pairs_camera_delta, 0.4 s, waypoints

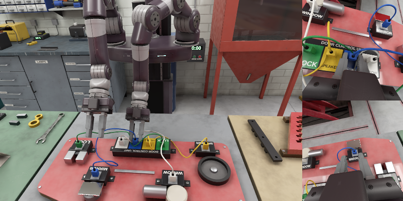R -190 114 658, -3 97 -24, -99 -1 11, 32. L -62 154 787, -8 97 -24, -99 -6 9, 27. Base. Camera 618, -5 -85 -52

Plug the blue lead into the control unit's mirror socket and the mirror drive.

R: position x=+0 y=+0 z=+0 | L: position x=+0 y=-5 z=-3 rotation rx=+0.1 ry=+0.0 rz=+0.0 grip=-27
